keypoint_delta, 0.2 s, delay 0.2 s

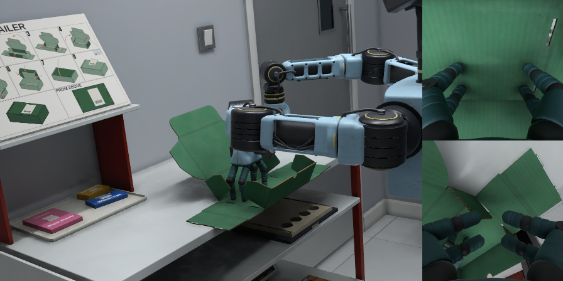R 148 467 1672, -1 100 3, 98 1 17, 23, tips 19 -20 108, 19 19 108, -19 19 108, -19 -19 108. L 47 545 1523, 0 100 0, -62 0 -79, 81, tips 19 49 131, 19 -48 131, -19 -49 131, -19 49 131. Base. Camera 1412, -3 25 97, 99 11 0

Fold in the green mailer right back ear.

R473502505494500473489500533t500494502i500507501m500507502r500493502 L500511501497500493504501502t500500500i500494500m500500500r500499501 B500500500
